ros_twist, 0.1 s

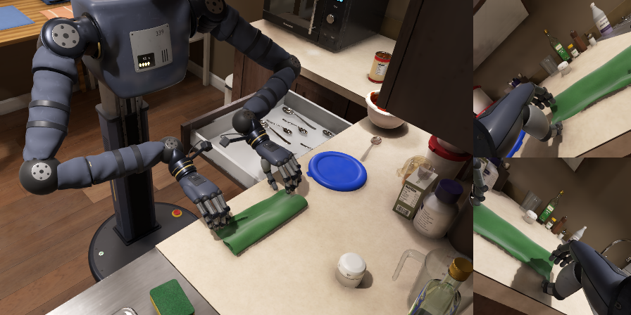R 528 -78 937, 50 0 -86, 86 1 50, 43, tips 15 19 123, 21 77 125, 4 77 125, -13 78 122, -27 79 110. L 541 145 937, 51 0 -86, -86 -2 -51, 42, tips 15 -20 123, 21 -77 126, 4 -77 125, -12 -78 121, -28 -80 109. Base. Camera 1074 -555 1741, -56 54 -63, 65 76 7

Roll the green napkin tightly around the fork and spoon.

right_twist: {linear: {x: -0.036, y: 0.002, z: 0.070}, angular: {x: -0.05, y: 0.44, z: 0.00}}
right_gripper: {position: 0.053}
right_thumb: {thumb_x: 0.000, thumb_y: 0.000, thumb_z: 0.000}
right_index: {index_x: 0.000, index_y: 0.000, index_z: 0.000}
right_middle: {middle_x: 0.000, middle_y: 0.000, middle_z: 0.000}
right_ring: {ring_x: 0.000, ring_y: 0.000, ring_z: 0.000}
right_little: {little_x: 0.000, little_y: 0.000, little_z: 0.000}
left_twist: {linear: {x: -0.038, y: -0.008, z: 0.061}, angular: {x: -0.04, y: 0.52, z: 0.00}}
left_gripper: {position: 0.053}
left_thumb: {thumb_x: 0.000, thumb_y: 0.000, thumb_z: 0.000}
left_index: {index_x: 0.000, index_y: 0.000, index_z: 0.000}
left_middle: {middle_x: 0.000, middle_y: 0.000, middle_z: 0.000}
left_ring: {ring_x: 0.000, ring_y: 0.000, ring_z: 0.000}
left_little: {little_x: 0.000, little_y: 0.000, little_z: 0.000}
cmd_vel: {linear: {x: 0.000, y: 0.000}, angular: {z: 0.00}}
